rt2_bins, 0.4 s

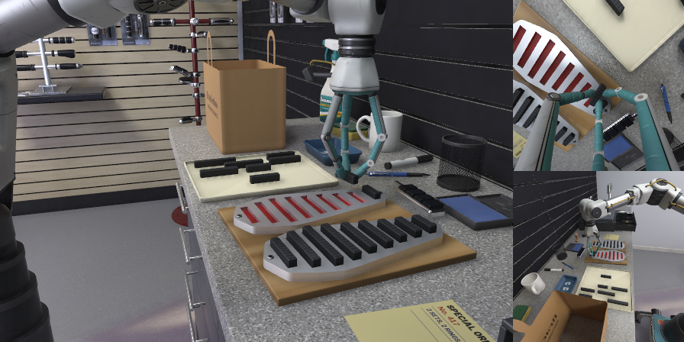R 700 -131 64, -1 0 -100, 93 38 -1, 14, tips 0 -12 200, 12 8 200, -12 8 200. Base. Camera 432 -833 323, 13 94 -33, 99 -14 -1

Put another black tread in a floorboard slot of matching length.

0 131 118 118 129 128 110 254 128 128 128 128 128 128 128 128 128 128 128 128
